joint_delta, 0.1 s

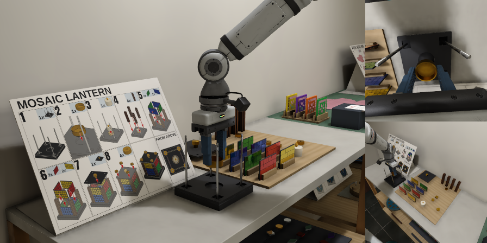R joints -29 42 89 0 49 38, 584 292 96, 0 0 -100, 15 99 0, 43. Torso joints 543. Camera 119 1107 423, 55 -80 -24, -83 -56 -2

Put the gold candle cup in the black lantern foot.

R499526508500465500489
